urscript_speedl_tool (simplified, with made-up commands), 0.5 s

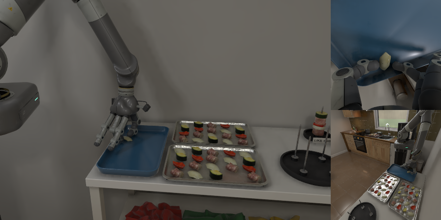R -159 480 977, -6 99 -10, -49 -12 -86, 32, tips 0 -29 158, 30 122 160, 0 27 160, -30 125 157. Base. Camera 491, 0 35 94, 100 1 0

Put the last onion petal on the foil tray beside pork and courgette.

speedl(in_tool([0.000, 0.000, 0.000, 0.00, 0.00, 0.00]), a=5)
rq_move(229)
set_thumb([0.000, 0.003, 0.000])
set_index([0.000, 0.000, 0.000])
set_middle([0.000, -0.011, 0.000])
set_ring([0.000, 0.000, 0.000])
set_base([0.000, 0.000, 0.000])
